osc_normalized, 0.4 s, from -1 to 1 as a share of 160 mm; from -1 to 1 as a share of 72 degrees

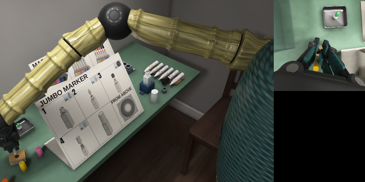R 920 109 86, 29 -26 -92, -67 -74 0, 12. Camera 249 576 933, 25 -71 -66, -94 -34 0

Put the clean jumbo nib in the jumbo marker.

[-0.035, -0.055, 0.419, 0.001, -0.002, 0.007, 1.00]
